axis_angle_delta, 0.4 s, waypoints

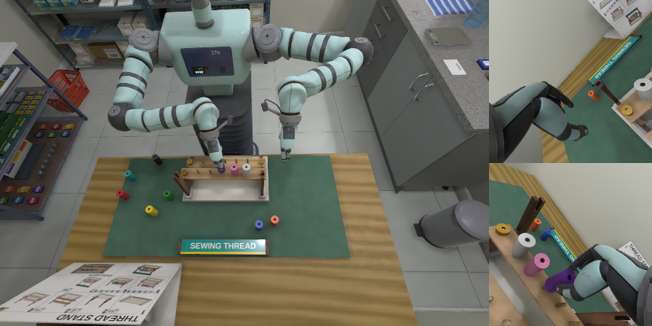R 447 47 202, 0 0 -100, 98 17 0, 13, tips 13 21 104, 13 56 105, 5 37 53. L 447 270 268, 0 0 -100, -100 0 0, 25, tips 13 -13 104, 13 -65 105, 6 -37 62. Base. Camera 830 178 913, -48 -5 -88, -1 100 -5

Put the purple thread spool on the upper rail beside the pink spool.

right position: 0.0 0.1 -1.0; gripper: 0.0; thumb: 0.2 1.7 -0.5; index: 0.3 -1.6 -0.6; middle: 0.0 0.0 0.0
left position: 0.0 0.0 0.0; rotation: 1.00 0.03 0.07 0.1; gripper: 2.5; thumb: 0.0 0.1 0.0; index: 0.0 0.0 0.0; middle: 0.0 0.0 0.0
base: 0.0 0.0 0.0
